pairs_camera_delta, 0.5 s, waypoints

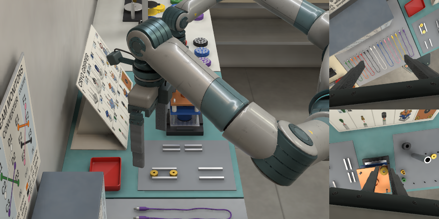R 33 -86 1944, -1 82 58, 26 -56 79, 34. L -32 74 1222, -1 82 58, 34 -54 77, 128. Base. Camera 1979, 1 -82 -58

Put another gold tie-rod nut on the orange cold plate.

R: position x=+1 y=-48 z=+6 rotation rx=+0.2 ry=-10.6 rz=-7.6 | L: position x=+0 y=+0 z=+0 rotation rx=+0.0 ry=+0.0 rz=+0.1 | base forward=+0 left=+0 turn_left=+0.0
